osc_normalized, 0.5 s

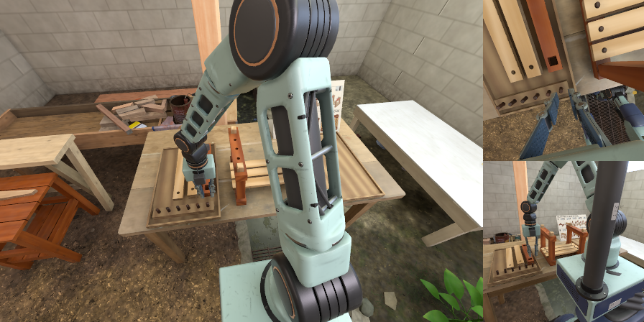R 383 202 849, 0 -1 -100, -1 -100 1, 25. Base. Camera -3 123 1458, 65 -10 -75, -15 -99 0

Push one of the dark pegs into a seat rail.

[-0.033, 0.042, -0.182, 0.000, 0.000, 0.000, 0.63, 0.000, 0.000, 0.000]
